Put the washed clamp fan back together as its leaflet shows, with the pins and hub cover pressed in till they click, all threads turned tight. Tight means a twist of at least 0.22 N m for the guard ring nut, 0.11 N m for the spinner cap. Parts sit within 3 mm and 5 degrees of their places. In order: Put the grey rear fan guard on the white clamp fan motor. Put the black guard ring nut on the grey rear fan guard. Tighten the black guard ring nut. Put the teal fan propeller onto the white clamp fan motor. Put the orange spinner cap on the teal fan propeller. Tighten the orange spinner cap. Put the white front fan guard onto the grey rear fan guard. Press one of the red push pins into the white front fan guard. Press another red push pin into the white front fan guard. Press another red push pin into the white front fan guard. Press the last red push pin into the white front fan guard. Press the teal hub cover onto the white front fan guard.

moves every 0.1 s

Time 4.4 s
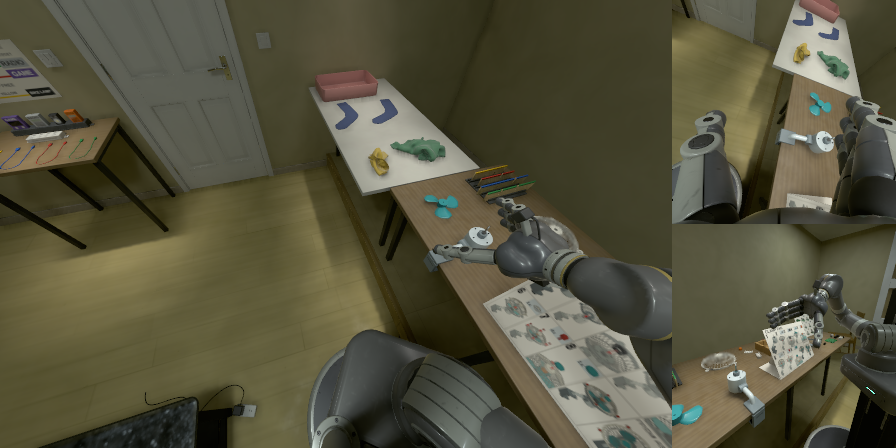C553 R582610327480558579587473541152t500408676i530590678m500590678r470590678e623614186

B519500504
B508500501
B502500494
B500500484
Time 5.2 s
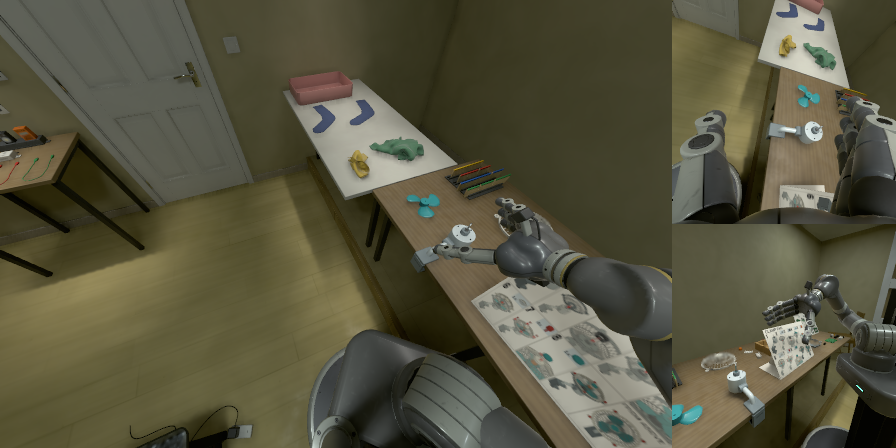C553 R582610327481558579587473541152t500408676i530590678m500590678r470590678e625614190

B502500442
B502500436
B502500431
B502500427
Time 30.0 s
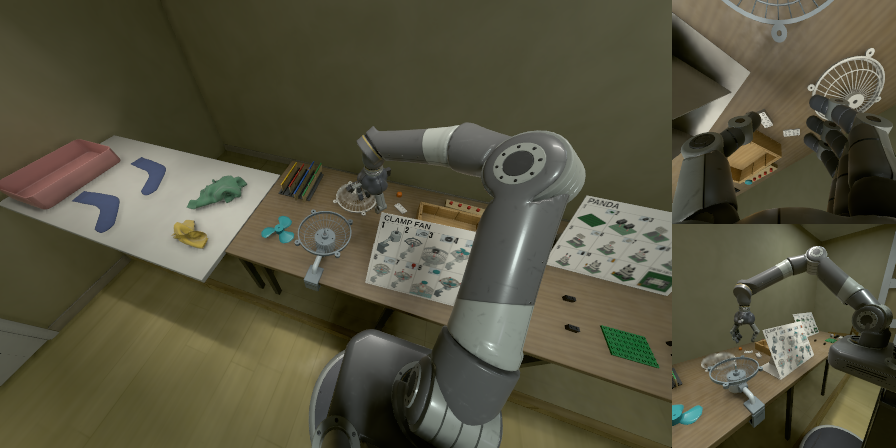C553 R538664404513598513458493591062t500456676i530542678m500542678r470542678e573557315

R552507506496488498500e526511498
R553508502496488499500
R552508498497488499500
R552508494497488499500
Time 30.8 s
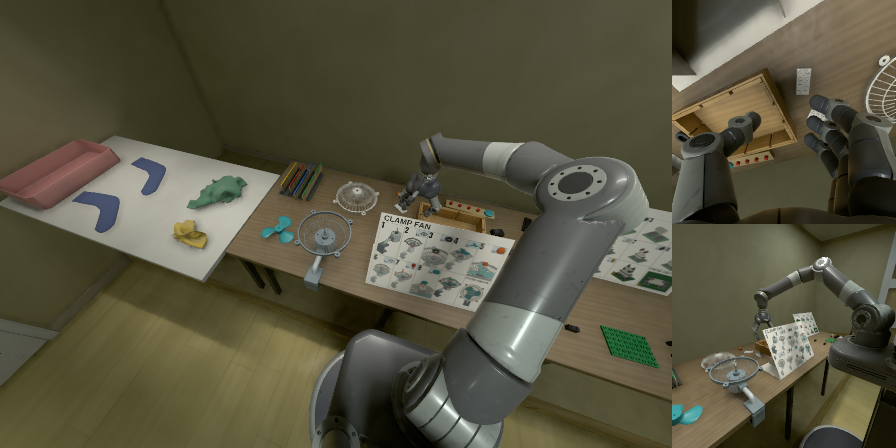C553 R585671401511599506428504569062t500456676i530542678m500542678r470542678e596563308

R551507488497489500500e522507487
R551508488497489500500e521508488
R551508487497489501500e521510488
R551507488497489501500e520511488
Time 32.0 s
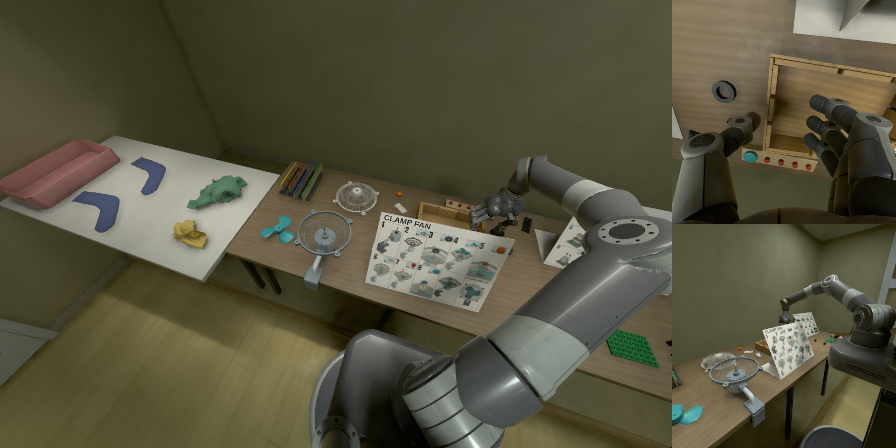C552 R653681385504600500402503520062t500456676i530541678m500542678r470542678e621582295

R550508488499487501500
R551509488500486501500
R550511489500487501500
R542518490500489501500
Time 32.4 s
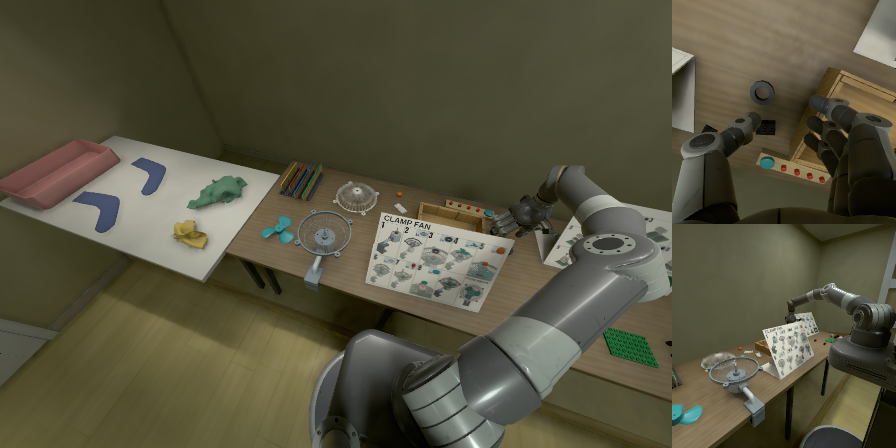C552 R673685380501600500400501502062t500456676i530541678m500542678r470542678e625595297

R531527493500491500500
R518528496500495499500
R507523499500498499500
R501512501
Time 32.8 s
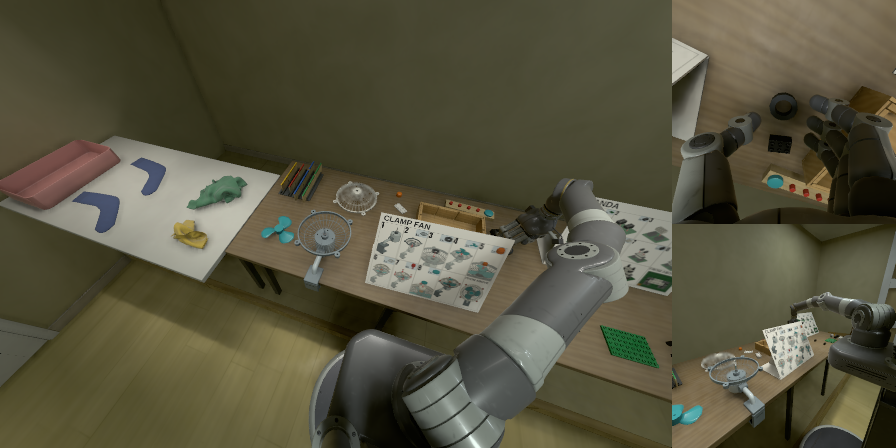C553 R685697377500600500400500491062t500456676i530541678m500542678r470542678e626608301

hold
hold
hold
R499508500
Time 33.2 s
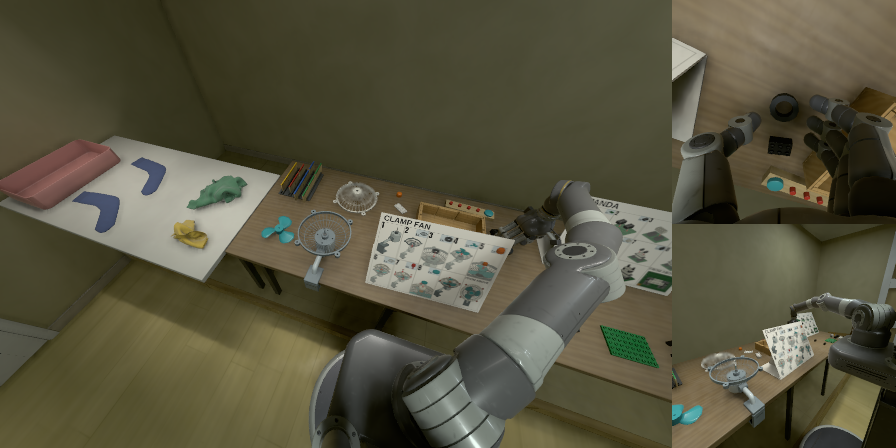C552 R685698377500600500400500491062t500456676i530541678m500542678r470542678e626608301

R499516500
R499517500
R499513500
R499513500
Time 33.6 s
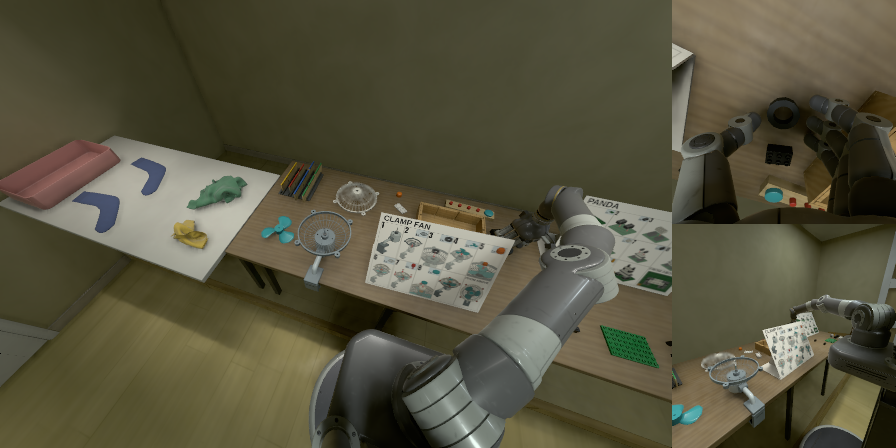C553 R685704377500600500400500491062t500456676i530541678m500542678r470542678e626611301

R500512500t500505500i500496500m500496500r500496500
R501508500t500513500i500488500m500488500r500488500
R501503500i500488500m500488500
R500501500t500512500i500488500m500488500r500488500
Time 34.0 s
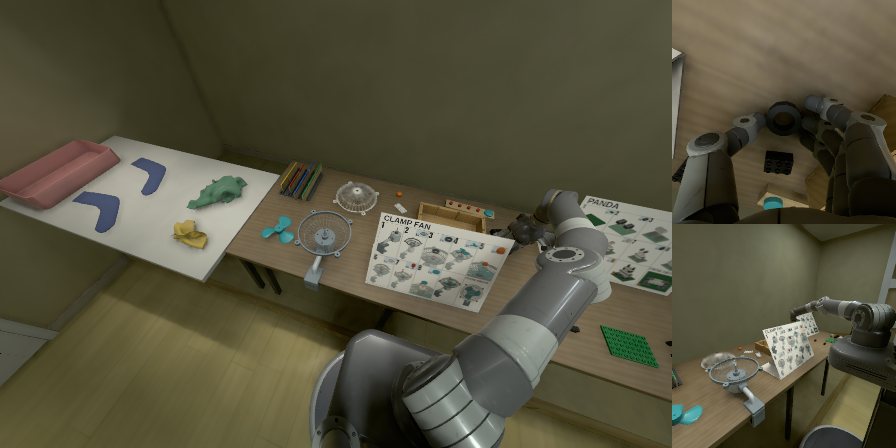C553 R685708377500600500400500491049t500463676i530535678m500535678r470535678e626614302

Rt500505498i500499499m500498499r500499499
Rt500516494i500495498m500492497r500496498
Rt500526489i500491496m500486495r500492496
Rt500527489i500489496m500482495r500489497
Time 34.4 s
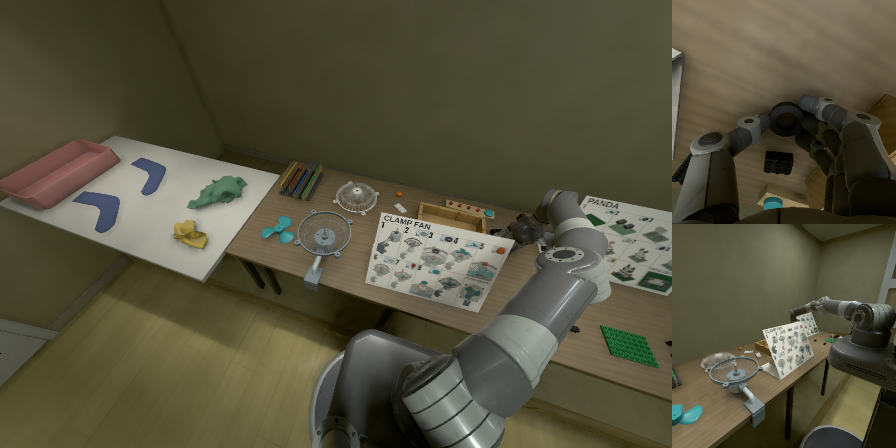C553 R685708377500600500400500491042t500471674i530525676m500537678r470527676e626614302

Rt500525491i500489497m500475494r500489498
R500498500m500469493r500492499
R499489500t500522492i500493499m500467492
R499477500i500493498m500466491e502486494
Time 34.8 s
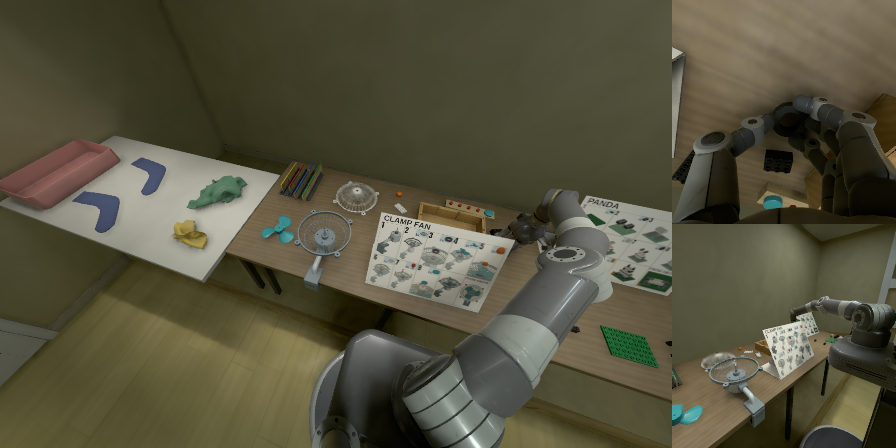C553 R685706377500600500400500491041t500475673i530519675m500539679r470518674e626612301

R496464501500499500500t500521493m500467491r500498500e502478491
R489457502500498500500t500519493i500495498m500471492r500500501e500468491
R478456504500497500500t500518494i500496499m500474493r500501500
R468462506500495501500t500516495i500498500m500477495
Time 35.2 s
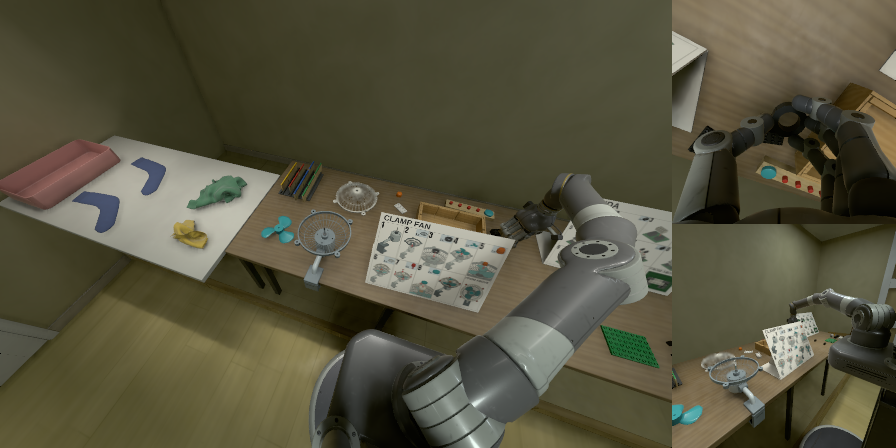C553 R681691378501600500401501489041t500474674i530519675m500538679r470517675e626598297

R459471509500494501500t500514495r500502500
R453481509499494501500t500513496i500499500m500475494r500503501
R450487510499493501500t500512496e493476494
R449490510500492500500t500511497e493479496
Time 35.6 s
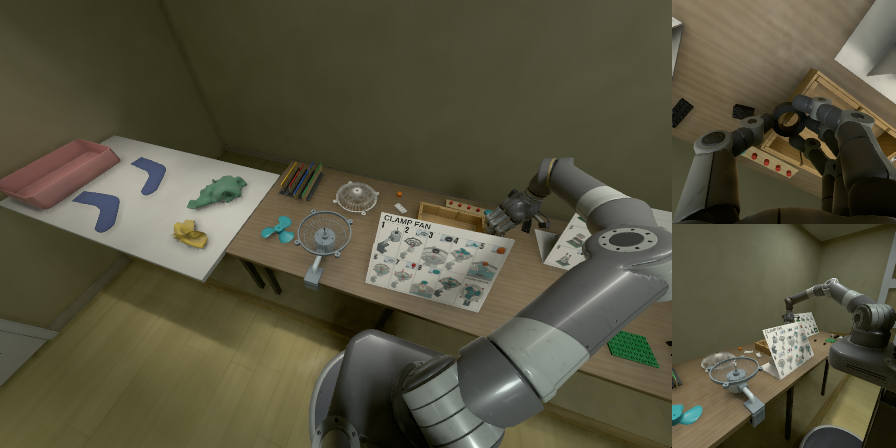C553 R660679382500600500402500478041t500474674i530519676m500539679r470519675e624584294

R450492510500492500500e491481499
R449491510500492501500t500511497i500500499e490484502
R449491511500491501500i500501500m500477494e490486503
R450491510500491501500t500511497m500479495
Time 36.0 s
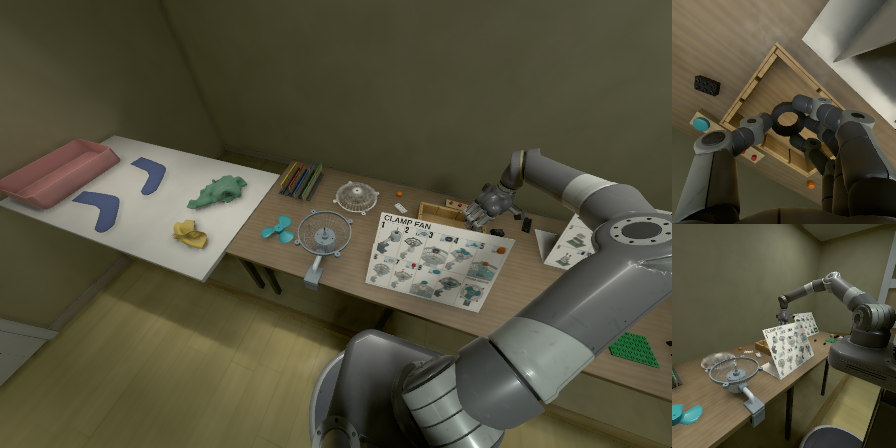C553 R637675387501600501406501466042t500473675i530519675m500538679r470520675e619576294

R449491510500491501500t500510497m500478494r500502501
R449491510500491501500m500477494
R450491510500491500500
R450491510499491500500e487493511
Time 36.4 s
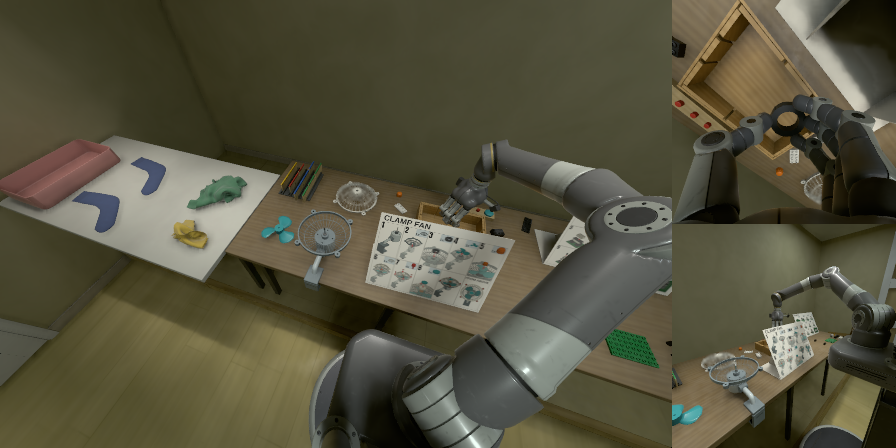C553 R617672390500600501411501455042t500472675i530519675m500537679r470521676e613570297

R449492510499491501500t500510497i500501500m500478494e488496511
R450492510500490501500e486495512
R450491510500490501500e484495513
R449491510500490500500t500511497i500500501r500500499e483496514
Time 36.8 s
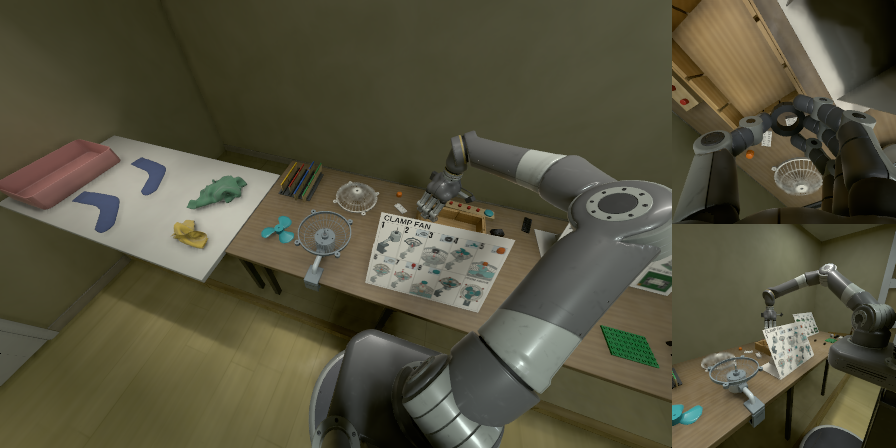C552 R592668395500600500420500440042t500472676i530520675m500537679r470521676e606568302

R449492510500490500500t500513497i500499501r500499500e482497515
R450491510500491501500t500513496i500498500e481497516
R450491510500491501500r500498500e481498516
R450491510500490500500t500513496m500479495e480500517
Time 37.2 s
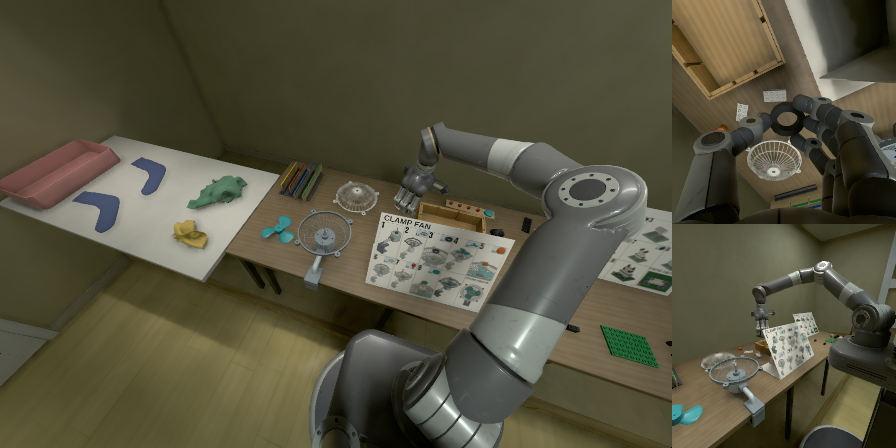C552 R569664400500600500429500429042t500471676i530519676m500536679r470521676e598567309

R449491508500490500500t500512497m500481496e479500516
R448491505500490500500e478499514
R449491501501490500500t500511497i500501500r500501500e479498512
R450491498501490500500t500510497
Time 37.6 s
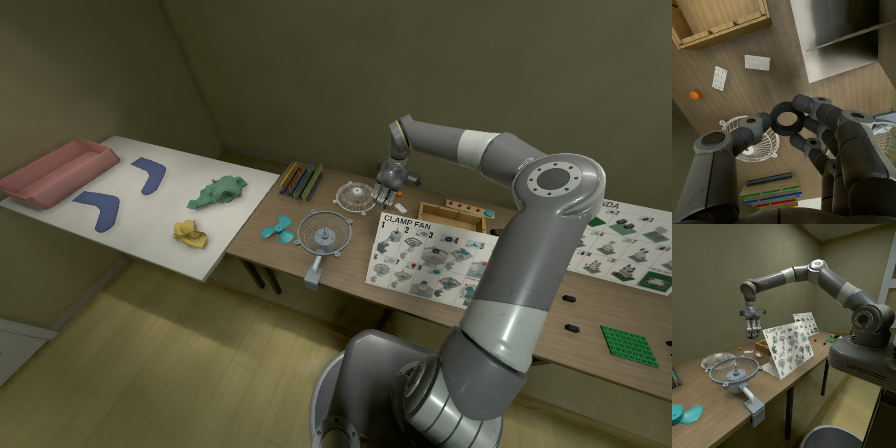C553 R546660402500600500441500419042t500471676i530519676m500537679r470520676e588566316

R450491493500490501500t500509497m500483496
R449492489500490501500t500509498i500501501m500482496
R451492486500490500500m500480496
R452491482500490500500m500479495e482495504
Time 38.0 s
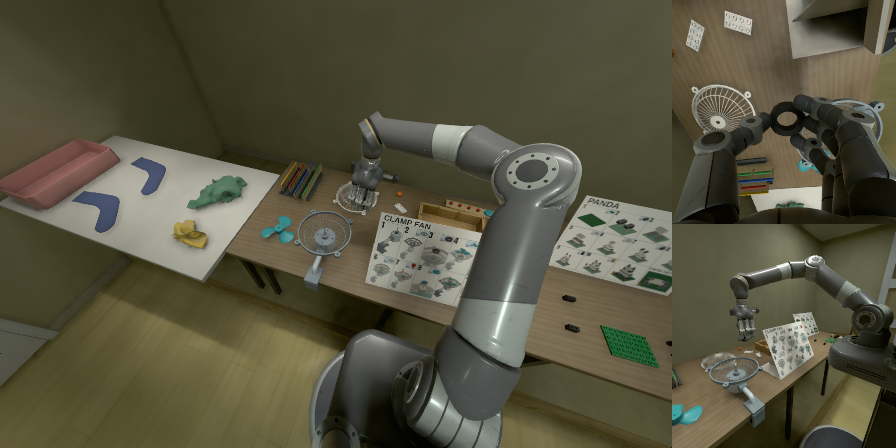C553 R527657398500600500453500412042t500471676i530521676m500536679r470521676e579563318

R453492479500490500500m500482496r500501501e485495503
R454494477500490500500t500509498m500485497e484495502
R454498476500490501500i500501500r500502501e483496503
R456505476499491501500t500508498e483500506
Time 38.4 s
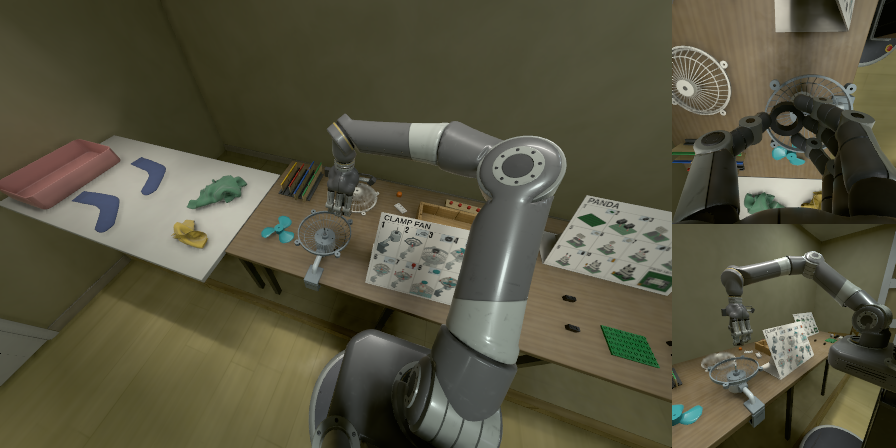C553 R503654388500600501469501405042t500470677i530521677m500536679r470522677e571561320

R461518478500491500500t500507498m500486497e485506510
R468531483500492500500i500501500r500501500
R479539488500495501500m500485497
R489541494500498501500m500484496
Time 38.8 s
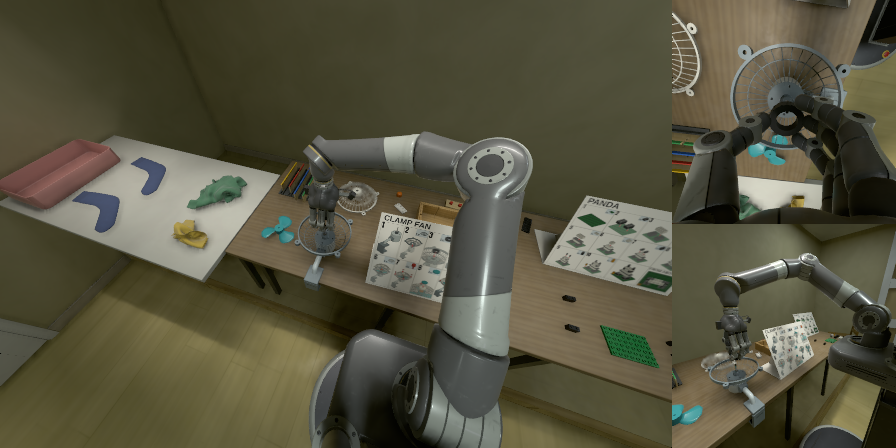C553 R489666380500600500480501402042t500470677i530522677m500536679r470523677e565566325

R496535497
R499524499t500509498m500483496
R500512499t500510497i500499500r500499500e502508505
Rt500511497
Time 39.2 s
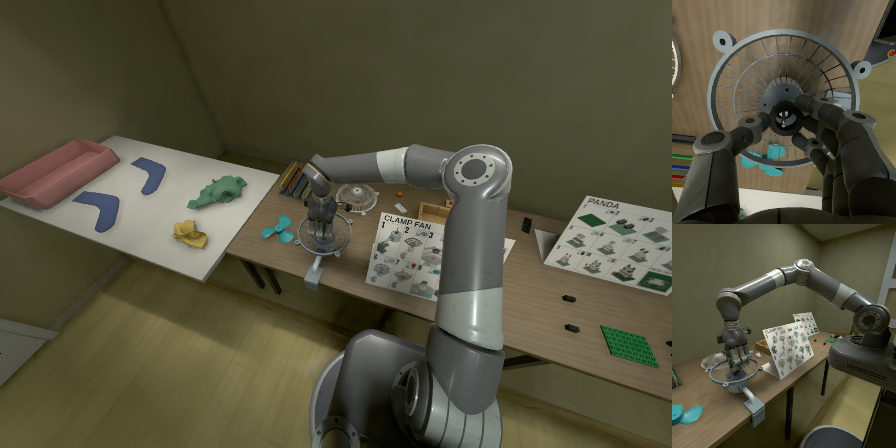C553 R488678379500600500480500402042t500470677i530522677m500535679r470523677e564571329

R501500500
hold
R500500500501499500500
R500503500503499499500t500509498m500485497
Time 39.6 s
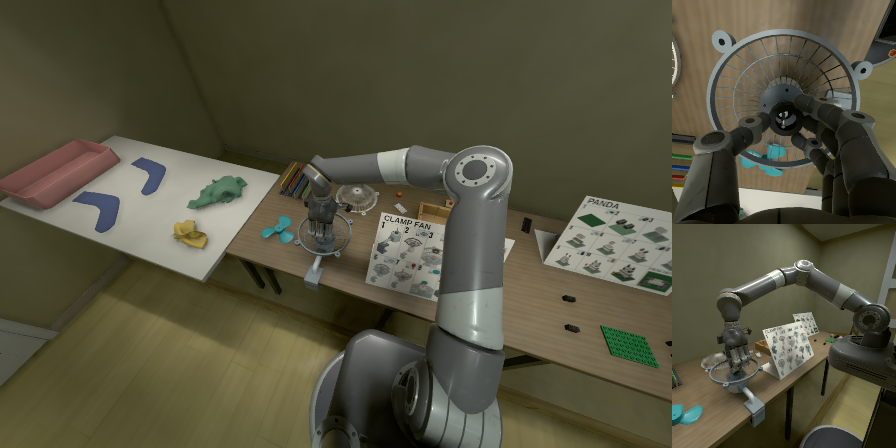C553 R488678379500600501481501402042t500470677i530521677m500535679r470522677e565571329

R501507500505500498500
R500508500504500498500
R500507500503500499500i500501500m500484496r500501500
R501505501
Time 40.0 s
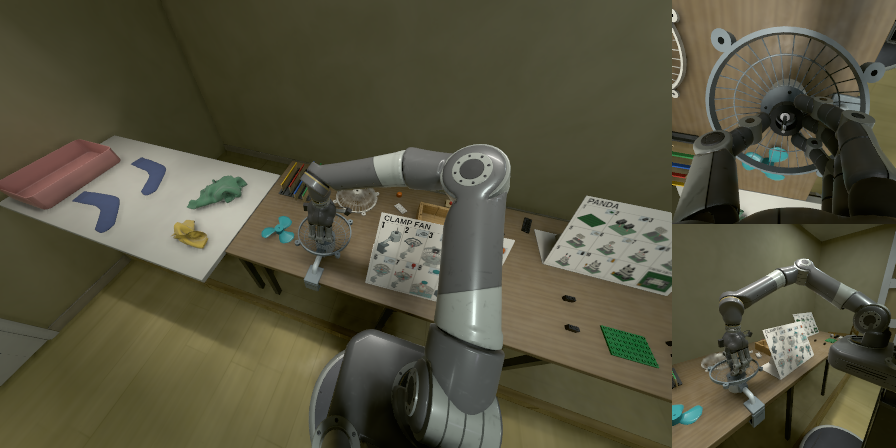C553 R488681379502600507481507402042t500470677i530521677m500535679r470522677e563571329

R501504501
R500503502499500500500
R500502502498500501500
hold
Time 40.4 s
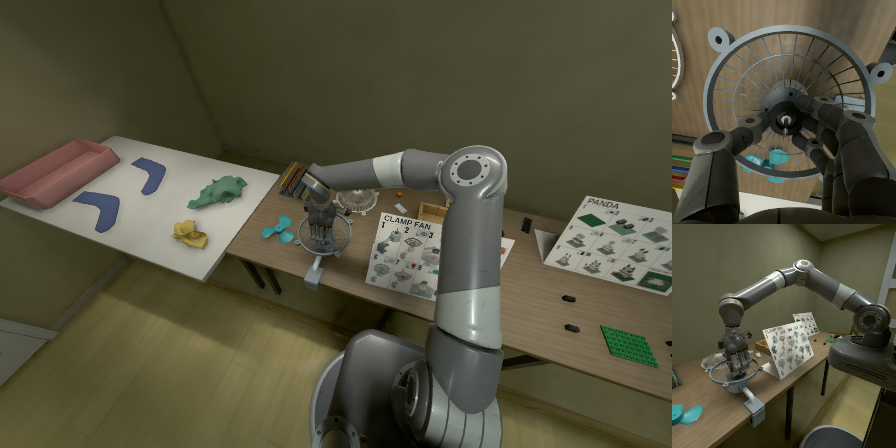C553 R488683380502600505481506402042t500470677i530522677m500535679r470523677e564572329

R501500501499500500500
R500500501498500500500
R500501501498500500500
R501501501498500501500
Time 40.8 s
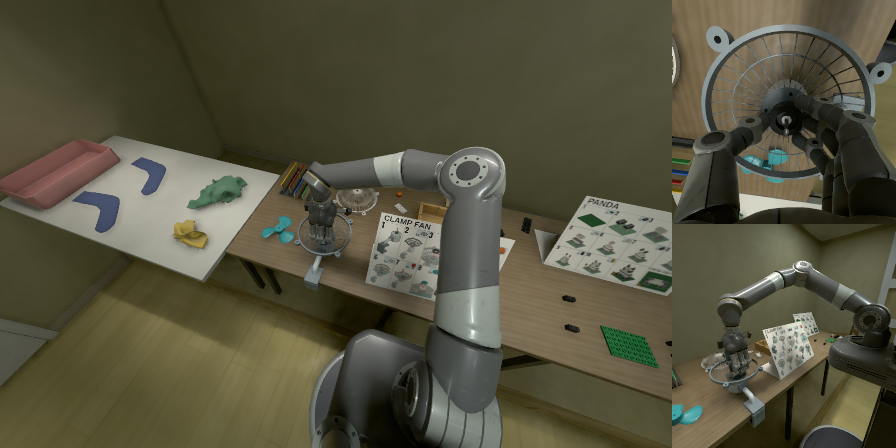C553 R488683380501600503481503402042t500470677i530522677m500535679r470523677e563573330

R501501501498500501500
hold
R500501500499500500500
R500501500498500500500m500485497
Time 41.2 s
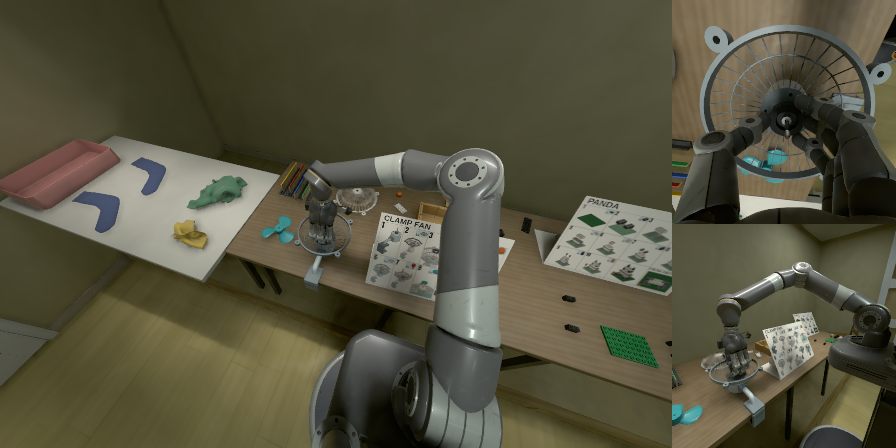C552 R488683380501600500481500402042t500470677i530522677m500535679r470523677e564574331

R500501501498500500500m500484496
hold
Rm500486497
hold
hold
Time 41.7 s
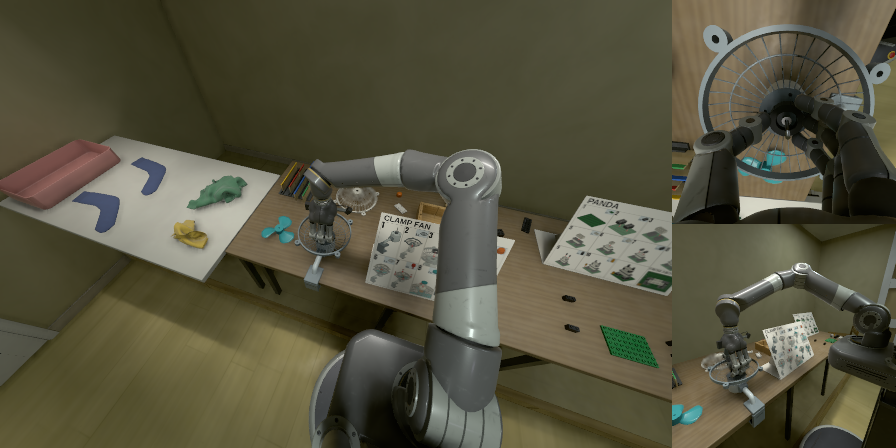C552 R488683380501600498481499402042t500470677i530522677m500535679r470523677e563575331

R500501498501500500500t500504499m500493499
R500501496502504500500t500499500m500499500
R500501496501522500500t500498500i500502500m500502500r500502500e488483492
R500502497500541500500t500499500i500503500r500503500e473471486
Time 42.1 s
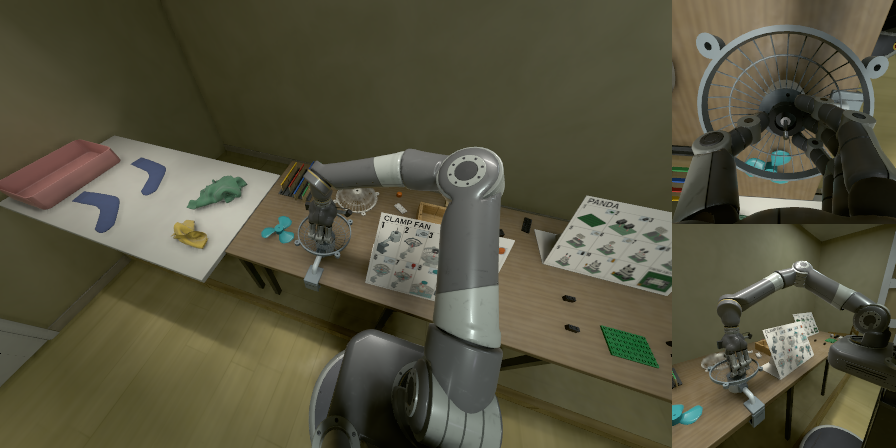C553 R488683379500600500467500406045t500467677i530523677m500536679r470524677e561571329

R499500498500549500500m500502500
R499499499500551501500m500501500r500501500
R501500499500550501500m500497500
R500500499500549500500m500495500
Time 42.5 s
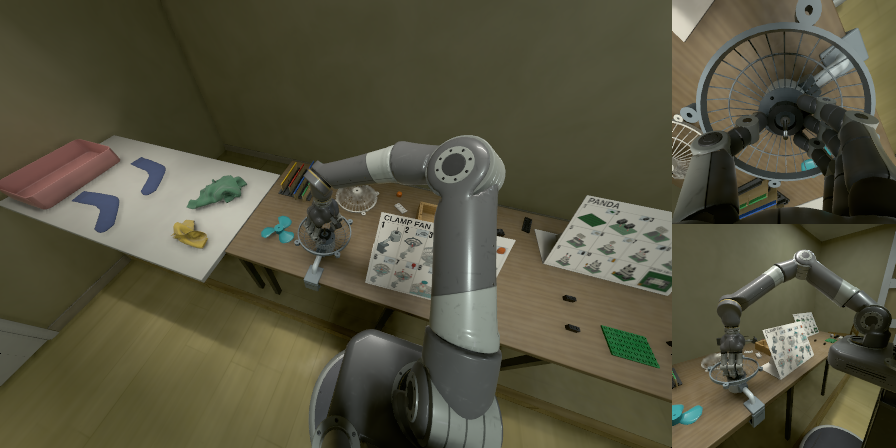C553 R488683379500600500415500447049t500465677i530525677m500537679r470526677e554564325

R499500499500549500500t500503499m500495500
R500500500500549500500
R500500499500550500500t500503499m500498500
R500500499500551500500t500503499
